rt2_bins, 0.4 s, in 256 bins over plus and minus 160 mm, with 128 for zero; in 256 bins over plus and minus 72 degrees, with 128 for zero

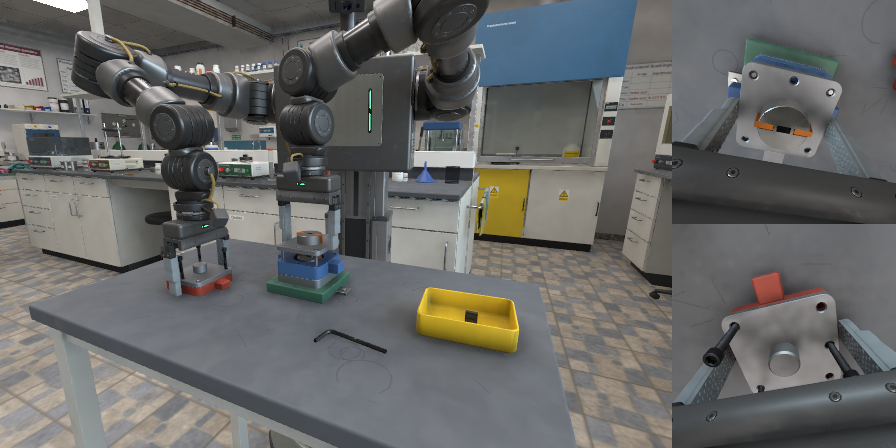R 458 -195 13, 0 0 -100, 98 -18 0, 110. L 412 17 93, 1 0 -100, -18 -98 0, 90. Camera 987 234 267, -94 -27 -23, -27 96 0

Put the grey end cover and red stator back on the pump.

0 128 128 128 128 128 128 122 128 127 117 128 128 128 70
